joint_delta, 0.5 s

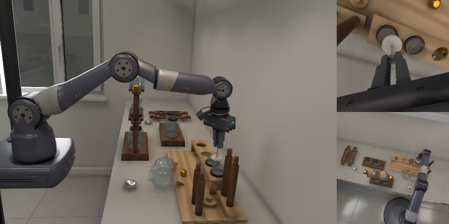R joints 4 67 27 5 80 -42, 739 -28 1018, 10 8 -99, -61 79 0, 11. Torso joints 574. Base. Camera 430 -908 1399, 12 95 -28, 99 -11 5

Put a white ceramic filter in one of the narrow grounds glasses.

R507532477500490492489 B500500500
